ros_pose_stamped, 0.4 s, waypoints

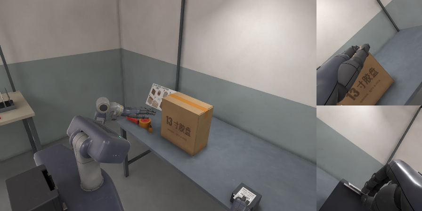R 684 -239 83, 86 12 -49, 49 7 87, 0, tips 15 39 124, 21 52 126, 4 52 125, -13 50 122, -27 50 109. L 450 317 381, 38 -17 -91, -83 37 -42, 29, tips 55 -104 74, 27 -143 97, 4 -153 102, -18 -145 97, -40 -123 85. Base. Camera -104 -448 996, 59 66 -46, 75 -66 2
right_pose: {position: {x: 0.6842, y: -0.2390, z: 0.0827}, orientation: {x: 0.565, y: 0.653, z: 0.380, w: 0.331}}
right_gripper: {position: 0.0000}
right_thumb: {thumb_x: 0.0155, thumb_y: 0.0391, thumb_z: 0.1235}
right_index: {index_x: 0.0213, index_y: 0.0520, index_z: 0.1256}
right_middle: {middle_x: 0.0044, middle_y: 0.0525, middle_z: 0.1249}
right_ring: {ring_x: -0.0131, ring_y: 0.0499, ring_z: 0.1224}
right_little: {little_x: -0.0272, little_y: 0.0496, little_z: 0.1092}
left_pose: {position: {x: 0.4498, y: 0.3165, z: 0.3812}, orientation: {x: -0.531, y: 0.820, z: -0.181, w: 0.116}}
left_gripper: {position: 0.0293}
left_thumb: {thumb_x: 0.0554, thumb_y: -0.1037, thumb_z: 0.0744}
left_index: {index_x: 0.0272, index_y: -0.1430, index_z: 0.0965}
left_middle: {middle_x: 0.0043, middle_y: -0.1530, middle_z: 0.1022}
left_ring: {ring_x: -0.0178, ring_y: -0.1450, ring_z: 0.0971}
left_little: {little_x: -0.0399, little_y: -0.1226, little_z: 0.0854}
base: {forward: 0.0000, left: 0.0000, turn_left: 0.000}

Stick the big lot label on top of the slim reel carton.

right_pose: {position: {x: 0.6789, y: -0.2401, z: 0.1004}, orientation: {x: 0.566, y: 0.654, z: 0.380, w: 0.328}}
right_thumb: {thumb_x: 0.0164, thumb_y: 0.0504, thumb_z: 0.1194}
right_index: {index_x: 0.0205, index_y: 0.0434, index_z: 0.1224}
right_middle: {middle_x: 0.0047, middle_y: 0.0500, middle_z: 0.1239}
right_ring: {ring_x: -0.0122, ring_y: 0.0457, ring_z: 0.1206}
right_little: {little_x: -0.0273, little_y: 0.0504, little_z: 0.1092}
left_pose: {position: {x: 0.4495, y: 0.3163, z: 0.3816}, orientation: {x: -0.531, y: 0.820, z: -0.181, w: 0.116}}
left_gripper: {position: 0.0297}
left_index: {index_x: 0.0272, index_y: -0.1431, index_z: 0.0965}
left_middle: {middle_x: 0.0046, middle_y: -0.1528, middle_z: 0.1022}
left_ring: {ring_x: -0.0181, ring_y: -0.1447, ring_z: 0.0972}
left_little: {little_x: -0.0399, little_y: -0.1227, little_z: 0.0853}
